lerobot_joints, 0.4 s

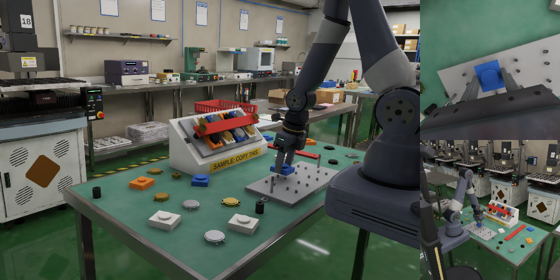R joints 0 34 125 0 11 0, 370 2 54, 17 0 -98, 2 -100 0, 49. Torso joints 527. Base. Camera -129 870 404, 66 -70 -27, -72 -69 3
{"j1.pos": -0.3, "j2.pos": 34.4, "j3.pos": 125.1, "j4.pos": -0.2, "j5.pos": 10.5, "j6.pos": -0.4, "grip.pos": 45, "t1.pos": 526.7, "forward.pos": 0.0, "left.pos": 0.0, "turn_left.pos": 0.0}

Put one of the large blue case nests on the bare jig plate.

{"j1.pos": -0.3, "j2.pos": 34.8, "j3.pos": 125.0, "j4.pos": -0.2, "j5.pos": 10.2, "j6.pos": -0.3, "grip.pos": 35, "t1.pos": 526.7, "forward.pos": 0.1, "left.pos": -0.1, "turn_left.pos": 0.0}
